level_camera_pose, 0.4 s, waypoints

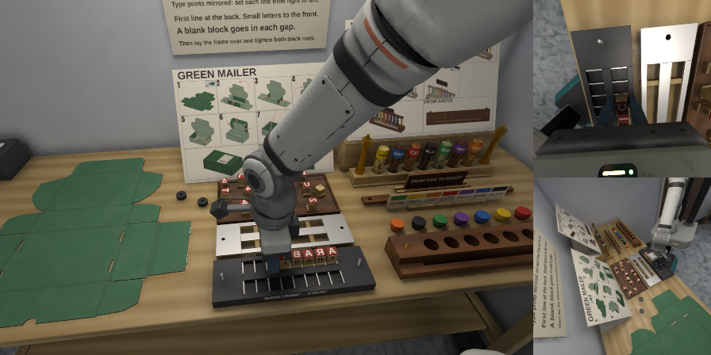R 5 481 335, 0 100 0, -11 0 99, 26. Base. Camera 521, -1 63 77, 100 1 0
R501620334500600500489500599026 B500500500

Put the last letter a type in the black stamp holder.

R501617334500600500488500599033
